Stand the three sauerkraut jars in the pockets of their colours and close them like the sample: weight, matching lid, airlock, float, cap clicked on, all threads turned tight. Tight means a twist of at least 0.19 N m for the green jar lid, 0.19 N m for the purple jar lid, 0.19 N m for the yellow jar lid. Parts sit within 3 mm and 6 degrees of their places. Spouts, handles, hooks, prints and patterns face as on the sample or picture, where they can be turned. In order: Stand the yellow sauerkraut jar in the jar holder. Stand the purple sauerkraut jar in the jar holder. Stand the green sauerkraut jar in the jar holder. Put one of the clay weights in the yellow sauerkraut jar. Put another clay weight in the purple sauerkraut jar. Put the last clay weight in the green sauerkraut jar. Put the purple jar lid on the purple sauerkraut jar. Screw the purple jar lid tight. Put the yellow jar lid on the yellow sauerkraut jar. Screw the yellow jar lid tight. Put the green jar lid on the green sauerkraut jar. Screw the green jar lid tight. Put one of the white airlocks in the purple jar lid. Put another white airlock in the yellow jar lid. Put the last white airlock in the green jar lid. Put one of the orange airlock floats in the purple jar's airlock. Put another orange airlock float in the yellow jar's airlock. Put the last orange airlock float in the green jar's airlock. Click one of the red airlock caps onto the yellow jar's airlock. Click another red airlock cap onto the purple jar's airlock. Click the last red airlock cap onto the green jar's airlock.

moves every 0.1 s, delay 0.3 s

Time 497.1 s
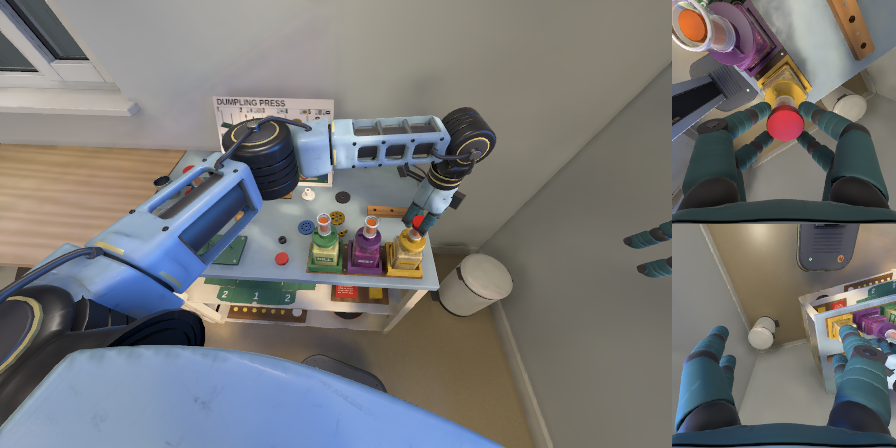C554 R600554274500600500405500531112t519434631i519566631m481566631r481434631e617523203 L547605327500600500569500573027t520522629i519479629m481481629r481523630e471551316 E518554

L498486500i500497501m500496501
L492475499t500502501i500497501m500497501r500502501
L480466499t500502501m500497501r500502500
L464464499i500498500
L447467499t500501500i500498500m500498500
L435475498500500501500t500501500
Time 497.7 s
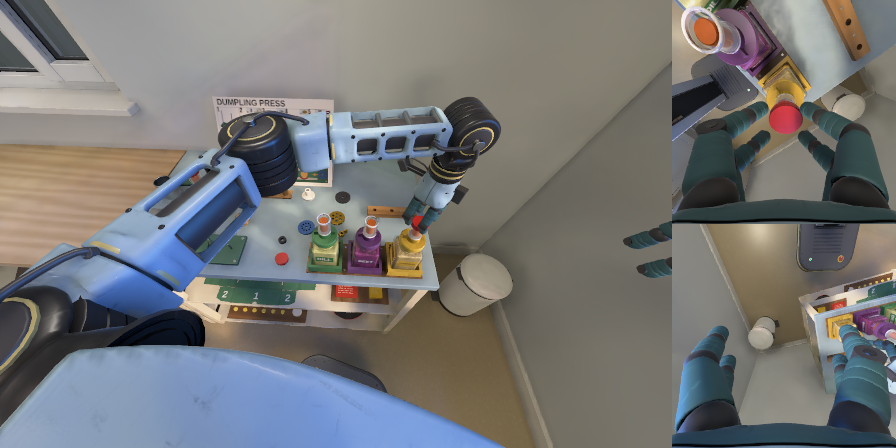C554 R600554274500600500405500531112t519434631i519566631m481566631r481434631e617523203 L545598327501600500569500573034t519525631i519475631m481476631r481525631e469548317 E518554

L429481498m500499500
L427486498t500501500m500499500r500501500
L427489498
L426491498e433499494
L425494498e432500488
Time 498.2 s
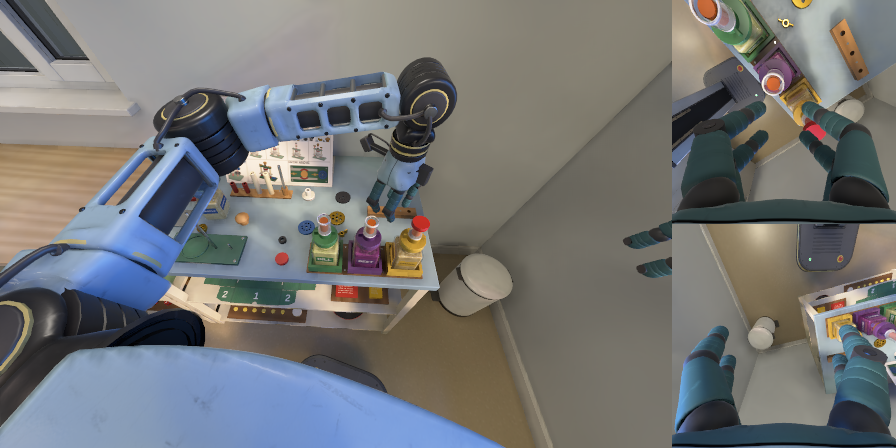C554 R600554274500600500405500531112t519434631i519566631m481566631r481434631e617523203 L521587326501600501569499573037t519526631i519474631m481474631r481526631e445545322 E518554

L425499498e433502482
L426506498e434505476
L429517498i500499500
L434528498
L441541498
